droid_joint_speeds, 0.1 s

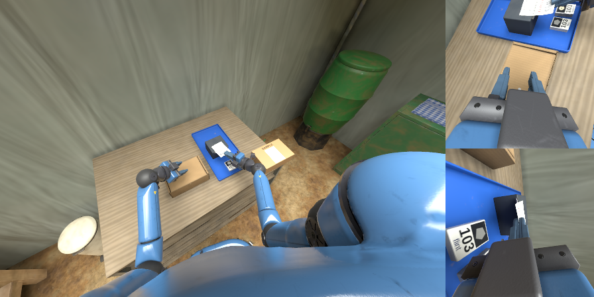R joints 16 0 85 -105 47 7, 605 -202 897, 83 50 -24, 21 12 97, 0. L joints -5 3 109 -150 76 116, 553 65 947, 49 -53 -69, -86 -41 -30, 43. Torso joints 711. Base. Head -17 52. Camera 103 -23 1630, 59 -18 -79, -29 -96 0

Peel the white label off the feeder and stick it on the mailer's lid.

[0.14, -0.21, 0.56, -0.25, 0.24, 0.39, 1.00, 0.41, 0.30, -0.17, -0.01, 0.49, 1.01, 0.97, 0.000, -0.003, -0.001, -0.01, 0.00, 0.00]
